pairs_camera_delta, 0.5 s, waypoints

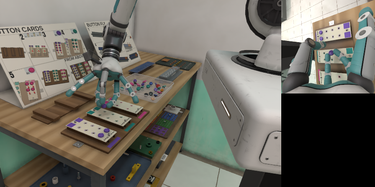R -119 27 668, -10 95 -29, -2 29 96, 30, tips 0 -22 145, 104 -34 137, 15 18 146, -15 18 146, -103 -34 136. Base. Camera 393, 8 -91 -41

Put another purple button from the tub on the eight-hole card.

position x=-13 y=+47 z=-76 rotation rx=-3.8 ry=-15.8 rz=-7.6 grip=-3 thumb thumb_x=+0 thumb_y=+0 thumb_z=+0 index index_x=+0 index_y=+0 index_z=-1 middle middle_x=-2 middle_y=-1 middle_z=-1 ring ring_x=+2 ring_y=-1 ring_z=-1 little little_x=+0 little_y=+0 little_z=+0
